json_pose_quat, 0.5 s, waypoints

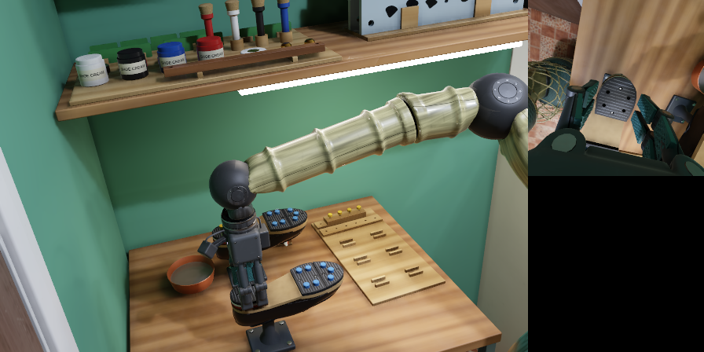R 541 342 157, -1 0 -100, 100 -2 -1, 66. Base. Camera -200 464 792, 86 -20 -46, -28 -96 -10
{"arm": {"position": [0.541, 0.342, 0.157], "rotation": [0.000, -0.714, -0.700, 0.003], "gripper": 0.066}, "base": [0.000, 0.000, 0.000]}

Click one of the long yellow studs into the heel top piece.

{"arm": {"position": [0.552, 0.333, 0.181], "rotation": [0.002, -0.714, -0.700, -0.001]}}
